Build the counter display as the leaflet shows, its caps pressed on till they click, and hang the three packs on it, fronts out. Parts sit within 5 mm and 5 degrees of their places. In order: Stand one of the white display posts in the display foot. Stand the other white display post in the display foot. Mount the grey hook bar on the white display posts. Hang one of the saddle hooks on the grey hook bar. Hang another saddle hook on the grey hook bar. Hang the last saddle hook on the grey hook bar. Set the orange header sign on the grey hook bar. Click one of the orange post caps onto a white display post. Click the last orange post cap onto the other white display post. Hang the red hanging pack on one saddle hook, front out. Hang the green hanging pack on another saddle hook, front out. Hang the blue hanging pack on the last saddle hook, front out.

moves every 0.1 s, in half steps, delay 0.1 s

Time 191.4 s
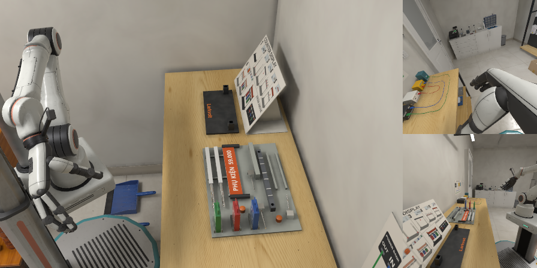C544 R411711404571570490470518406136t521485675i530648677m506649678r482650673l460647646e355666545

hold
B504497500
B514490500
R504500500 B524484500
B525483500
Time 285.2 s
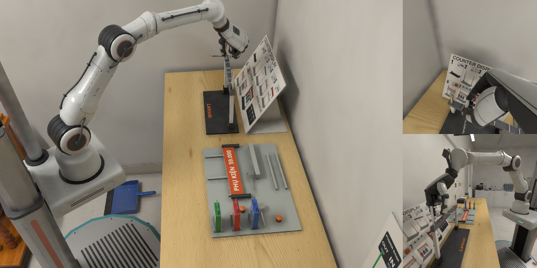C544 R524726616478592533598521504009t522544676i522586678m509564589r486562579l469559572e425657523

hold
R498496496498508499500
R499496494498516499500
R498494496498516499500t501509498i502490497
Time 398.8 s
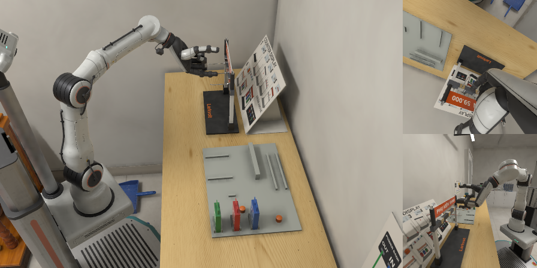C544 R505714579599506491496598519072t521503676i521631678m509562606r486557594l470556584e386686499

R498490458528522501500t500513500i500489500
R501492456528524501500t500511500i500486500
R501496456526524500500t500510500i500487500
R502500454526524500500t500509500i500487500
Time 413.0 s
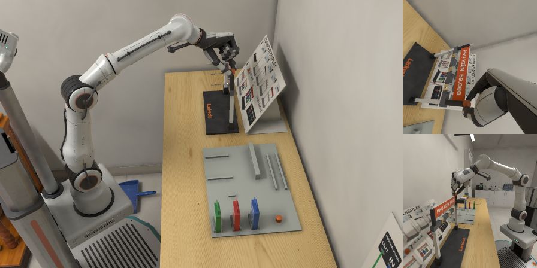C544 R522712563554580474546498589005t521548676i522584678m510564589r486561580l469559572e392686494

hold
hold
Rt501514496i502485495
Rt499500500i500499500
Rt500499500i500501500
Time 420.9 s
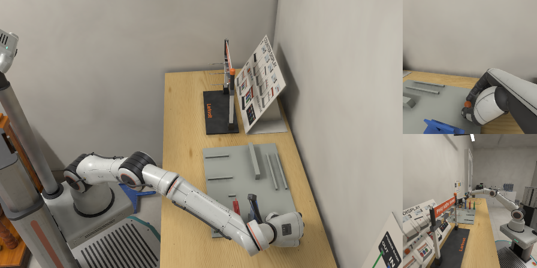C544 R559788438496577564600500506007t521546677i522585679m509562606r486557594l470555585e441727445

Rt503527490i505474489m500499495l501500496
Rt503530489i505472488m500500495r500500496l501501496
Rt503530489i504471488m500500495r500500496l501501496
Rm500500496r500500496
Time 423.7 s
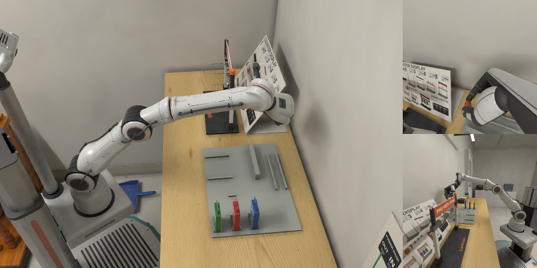C544 R556733528476577559597520512005t522548676i522584678m509564589r486561580l469559572e439710483

R474454599501502498500
R475458597501504498500
R474460595500504496500
R472458598500504496500
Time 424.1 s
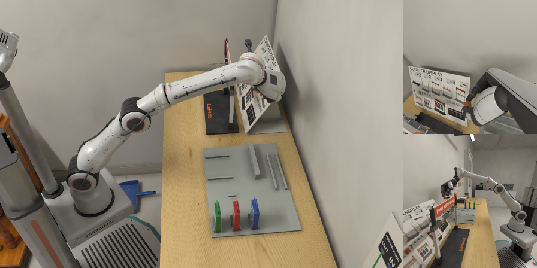C544 R551724549478578558598520510005t522548676i522584678m509564589r486561580l469559572e436707492

R470462597500504496500
R469464599501504494500
R467464599501504494500
R464466595503504492500
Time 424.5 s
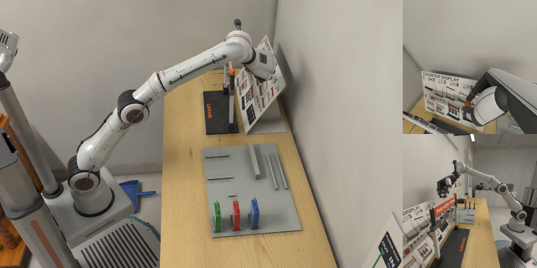C544 R545716571483579559598516507005t522548676i522584678m509564589r486561580l469559572e432706500

R464468595503504492500
R460468598503502492500
R460472598503502492500
R460474595505502492500
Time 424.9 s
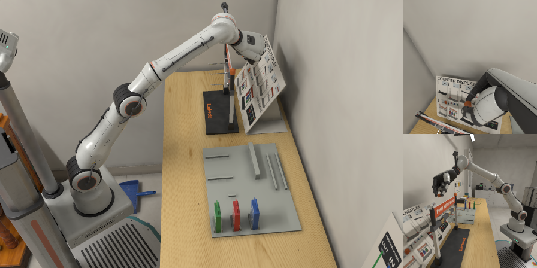C544 R537709595489579560599510505005t522548676i522584678m509564589r486561580l469559572e428705511

R455474595506502490500
R455478592506502490500
R453482586504502490500
R457488577504502490500
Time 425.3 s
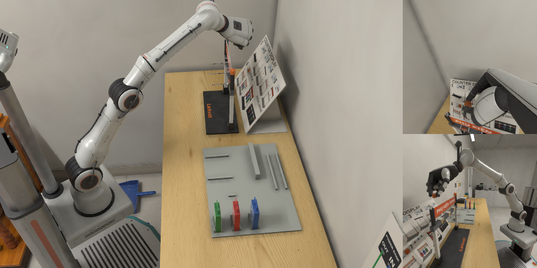C544 R528704616495578563600503504005t522548676i522584678m509564589r486561580l469559572e423705518

R465498561504500493500
R477506537
R490504515501500498500
hold
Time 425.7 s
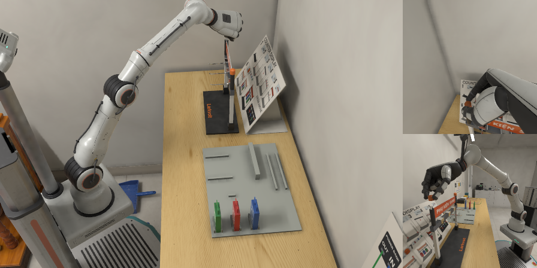C544 R521704628498577564600499503005t522548676i522584678m509564589r486561580l469559572e419704521

R499496497503500499500
R500498496
hold
hold
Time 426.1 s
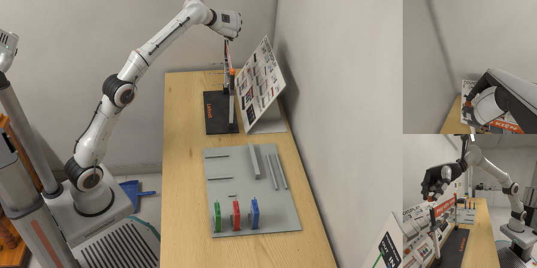C544 R521704629499577564600499504005t522548676i522584678m509564589r486561580l469559572e418703521

hold
hold
R500498496
R500498493
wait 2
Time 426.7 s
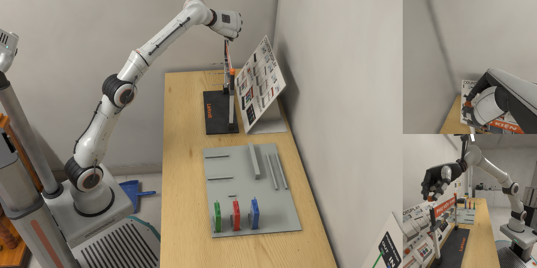C544 R521704628499577564600499504005t522548676i522584678m509564589r486561580l469559572e418703520

R499500497
hold
R499500497
R498504499
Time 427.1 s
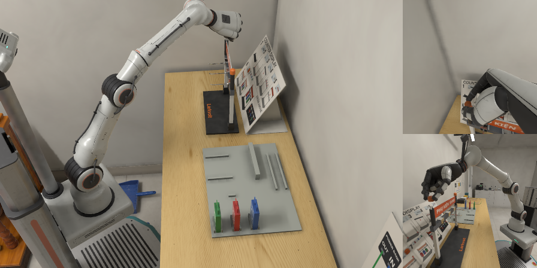C544 R522704628499577564600499504005t522548676i522584678m509564589r486561580l469559572e418703520

R499508502
R499508502
R497508501
R498508499
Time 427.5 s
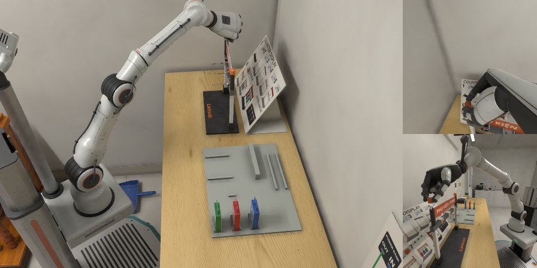C544 R522706628499577564600499504005t522548676i522584678m509564589r486561580l469559572e418702520

R499510497t502528490i505470488
R499510497
R498508496
R498508496
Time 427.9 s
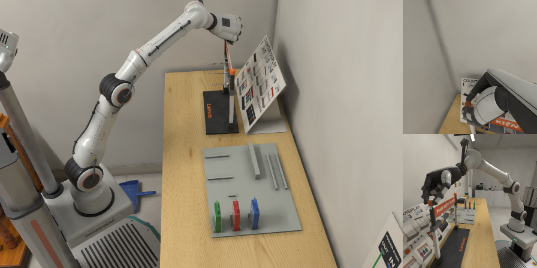C544 R522709629499576564600499504005t521548676i522584678m509564589r486561580l469559572e416701519

R499510497
R499510497
R499510497
R499508497
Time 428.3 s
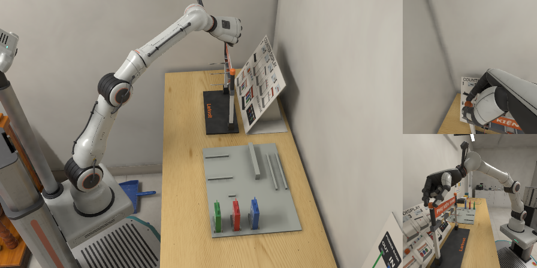C544 R521711628499576564600499504005t521548676i522584678m509564589r486561580l469559572e415700518

R499508497
R499512497
R498516499
R500520500497500501500
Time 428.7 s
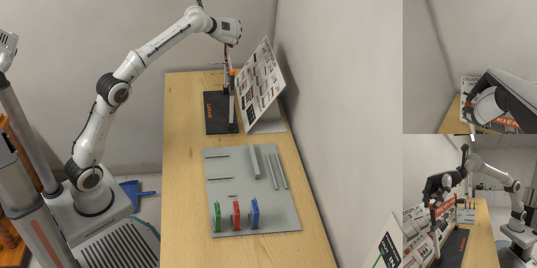C544 R521712628499576565600498504005t522548676i522584678m509564589r486561580l469559572e414699517

R500524500
hold
hold
R502524501
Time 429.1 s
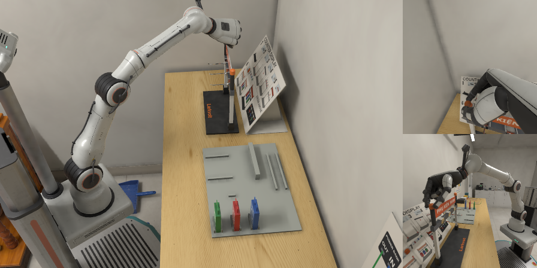C544 R521712628500576565600497504005t523548676i522584678m509564589r486561580l469559572e414699517

hold
hold
R502518501
R500510500
R500504500499500502500
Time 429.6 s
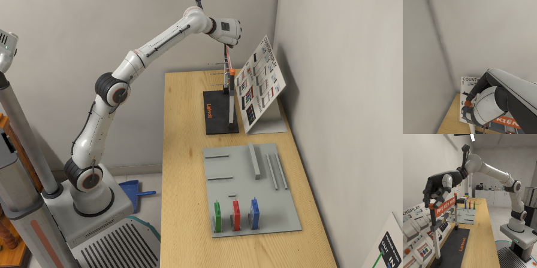C544 R521712628500576565600498504005t523548676i522584678m509564589r486561580l469559572e414699517

R498498499500500500500
R499492497t502529489i505471488
R498488496
R498486496501500498500
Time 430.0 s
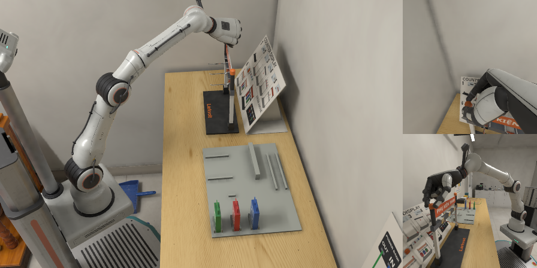C544 R521712628499577564600498504005t521548676i522584678m509564589r486561580l469559572e415700517

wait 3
Rt502518495i503482494
Rt500503499i500497499
Rt500499500i500501500
Rt500499500i500501500
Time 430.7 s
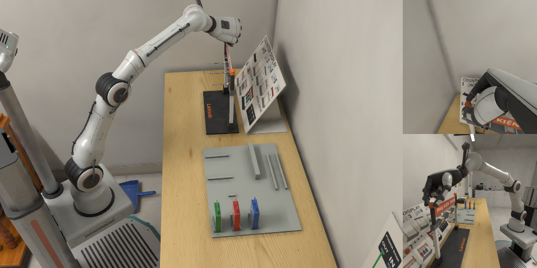C544 R521710628500576565600497503007t521546676i522586679m509564589r486561580l469559572e414699517

Rt500499500i500501500
Rt500498500i499502500
Rt500493500i499508500m500498504r500498503l501498503
Rt500493500i499509499m500497506r500496505l500498505
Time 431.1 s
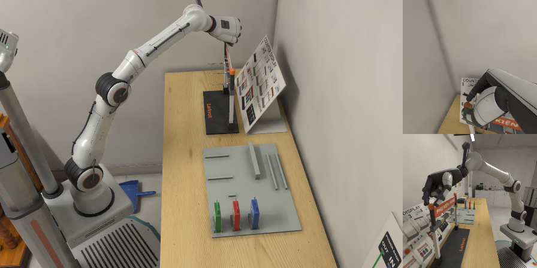C544 R521710628500576565600497504012t521543676i522589679m510563590r486560580l469559573e414699517

Rm499499511r500498508l501496505
Ri500502500m499501507r500499505l501498507
Rt501499500m500500504r500500503l501500505
Ri500499500m500500503r500500503l500501504
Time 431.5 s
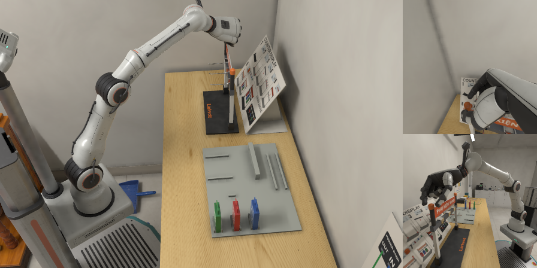C544 R521710628500576565600497504019t521538676i521596678m509562600r486558588l470556581e414699517

Rm500500503r500500503l501500503
Rm500500503r500500503
Rm500500503r500500503
Rm500500503l500500501
Rr500500502
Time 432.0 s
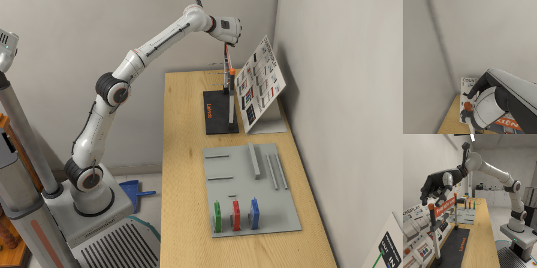C544 R521710628500576565600497504019t521538676i521596678m509561604r486558593l470555585e414699517

R498490496t500495500i500504500
R498470496t500489500i500510500
R501454494499502497500t500485500i500515500
R511454486496504491500t500487500i500513500
R523462474495506481500
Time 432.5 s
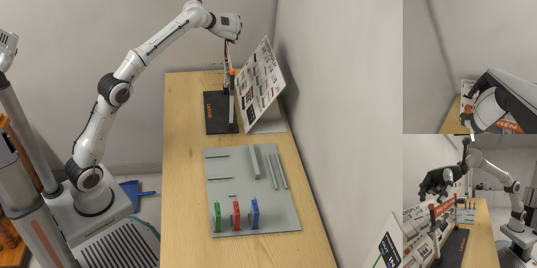C544 R522704627502577564600495502038t521525677i522609678m509561605r486557594l470555585e416701519

R535472458495508474500
R543480446495510471500
R545486439493510470500
R545490431491510466500
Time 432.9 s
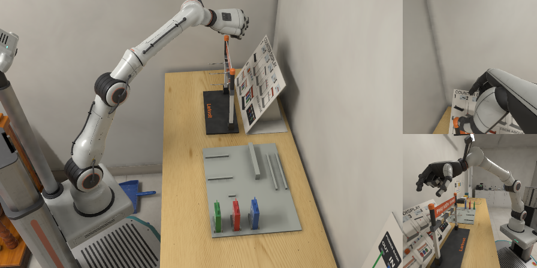C544 R531699618520577560597476497046t521520677i522613678m509561605r486557594l470555585e411696513

R543494423491508466500
R542496418490506468500
R538500416490504468500
R532504419490504470500
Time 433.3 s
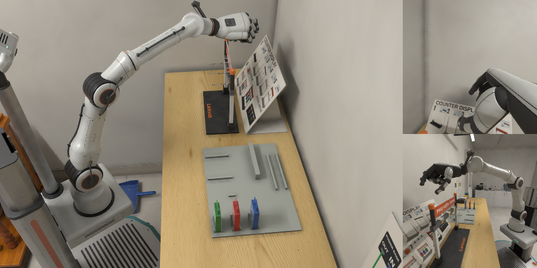C544 R542698601542574553588453496046t521520677i522613678m509561605r486557594l470555585e404691504

R522506431492502479500
R514504450493500484500
R508502472
hold
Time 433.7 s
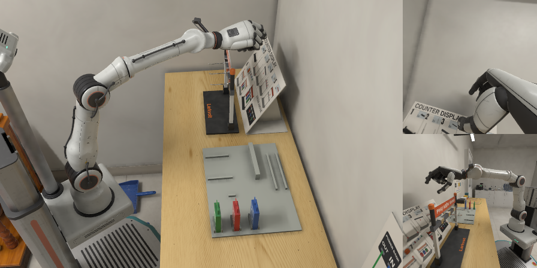C544 R547699588553569549580440499046t521520677i522613678m509561605r486557594l470555585e400688499

hold
hold
hold
hold
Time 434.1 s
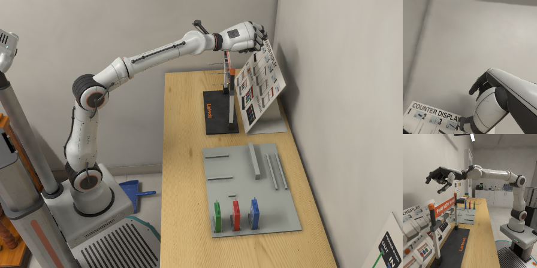C544 R547699588553570549580440499046t521520677i522613678m509561605r486557594l470555585e400688499

R502498489499500497500
R511500471497500493500
R519500451493500489500
R523502437492500483500
R521506424491498480500
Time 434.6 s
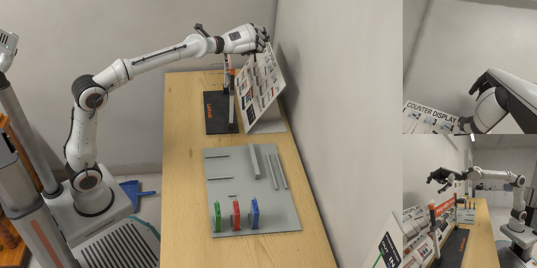C544 R550699583556568547577436501046t521520677i522613678m509561605r486557594l470555585e400688497

R517512419488496481500
R512520416486494482500
R501526423484492483500
R492530434486490489500
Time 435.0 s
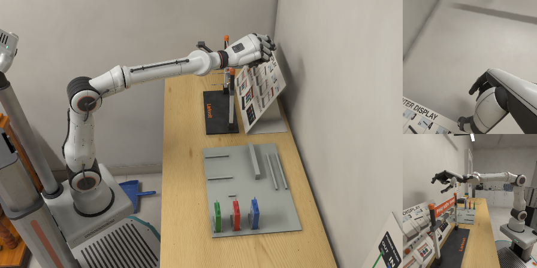C544 R554703563565563542566425511046t521520677i522613678m509561605r486557594l470555585e395686491

R487530445488490493500
R486532458490492496500
R488522474492494497500
R491512488496496500500
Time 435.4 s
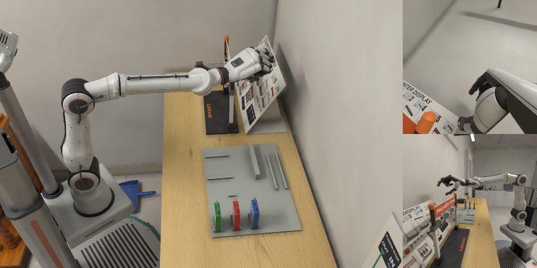C544 R552709552566563542560423521046t521520677i522613678m509561605r486557594l470555585e392685488

R496504495
hold
hold
hold
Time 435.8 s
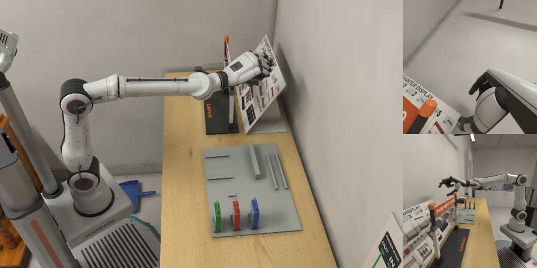C544 R551710551565563542560423523046t521520677i522613678m509561605r486557594l470555585e392685488

hold
hold
R497498501
hold
R497498501
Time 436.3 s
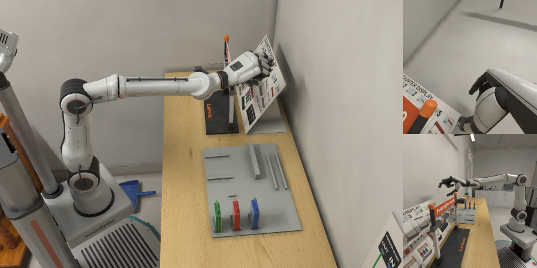C544 R551710552565563542560423523046t521520677i522613678m509561605r486557594l470555585e392685488

hold
hold
R496508472493496496500
R495520443488492493500
R492532418484486492500
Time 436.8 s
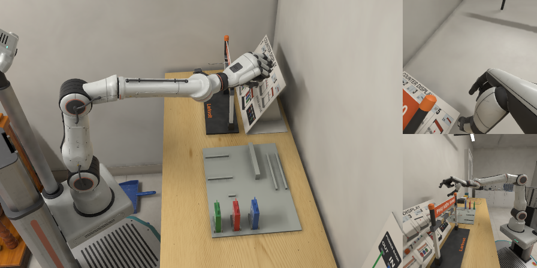C544 R551712546566563541557423528046t521520677i522613678m509561605r486557594l470555585e391685487

R488540405479484492500
R486544402476482492500
R482542400473482495500
R481542399472482496500
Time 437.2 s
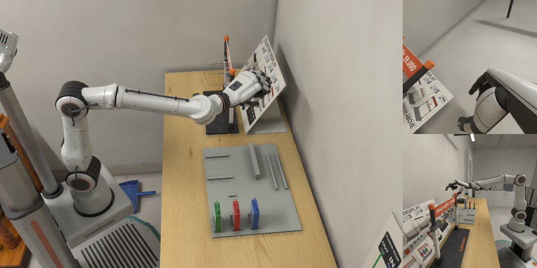C544 R548721526565566538547426548046t521520677i522613678m509561605r486557594l470555585e391685484

R481540399473480498500
R478540399472480499500
R477538401471482501500
R474534401471482501500
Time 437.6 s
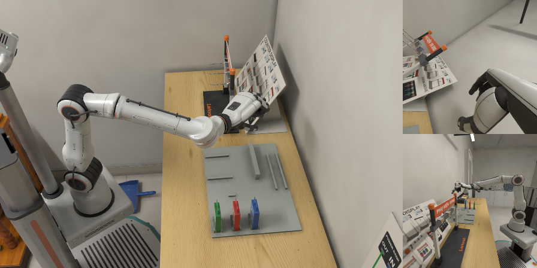C544 R543729504562571533537436567046t521520677i522613678m509561605r486557594l470555585e395686480

R472536400468480502500
R471534402468480502500
R470532401470480503500
R469532403469480504500
